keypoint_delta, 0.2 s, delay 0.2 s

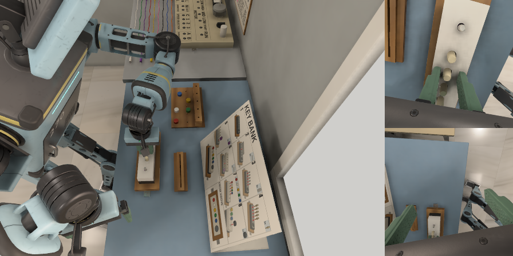R -191 615 143, 0 100 -1, -94 0 -33, 110. L -150 836 461, 0 100 -1, -100 0 -4, 28. Base. Camera 920, 2 83 56, 100 -2 0

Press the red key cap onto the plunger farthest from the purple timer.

R499500500 L509463517499499498499500503 B500500500
